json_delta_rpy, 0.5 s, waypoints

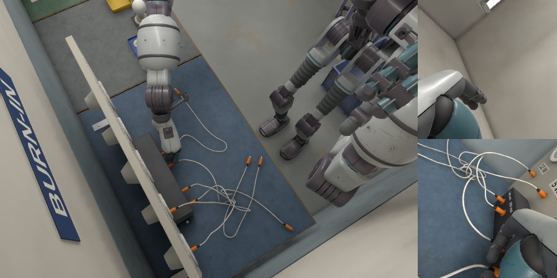R 771 -108 837, 18 -6 -98, 35 94 0, 5, tips 24 40 133, 26 77 135, 8 54 93. L 641 270 1645, 96 -6 -27, -27 2 -96, 119, tips 21 14 152, 30 -130 154, 6 -130 154. Base. Camera 912 285 2021, -23 -27 -94, -79 62 2

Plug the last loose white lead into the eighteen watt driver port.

{"right": {"position": {"x": -33.7, "y": 19.5, "z": 24.5}, "rotation": {"roll": 0.1, "pitch": 1.4, "yaw": -16.0}, "grip": 0.06, "thumb": {"thumb_x": 0.1, "thumb_y": -1.2, "thumb_z": 0.1}, "index": {"index_x": 0.0, "index_y": 1.1, "index_z": 0.0}, "middle": {"middle_x": 0.0, "middle_y": 0.1, "middle_z": 0.2}}, "left": {"position": {"x": -0.6, "y": 0.2, "z": 0.2}, "thumb": {"thumb_x": 0.0, "thumb_y": -0.1, "thumb_z": 0.0}, "index": {"index_x": 0.0, "index_y": 0.1, "index_z": 0.0}, "middle": {"middle_x": 0.0, "middle_y": 0.1, "middle_z": 0.0}}, "base": {"forward": 0.0, "left": 0.1, "turn_left": 0.0}}
